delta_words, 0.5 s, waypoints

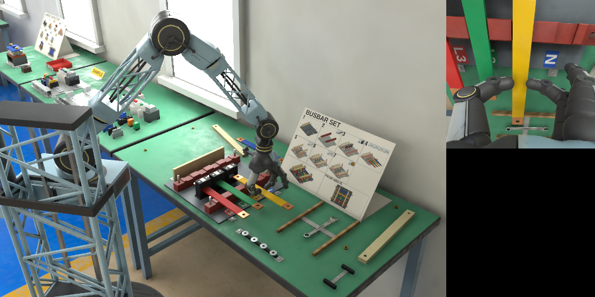R 112 1011 1448, -2 100 0, 76 2 65, 21, tips 0 -24 159, 30 94 176, 0 20 161, -30 95 176. Base. Camera 1066, -2 49 87, 100 4 0

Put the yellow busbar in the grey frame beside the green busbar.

R left 17 down 4 away 20 tipaway 1 tipleft 1 close 15t500517490i500500500m500474484r500500500
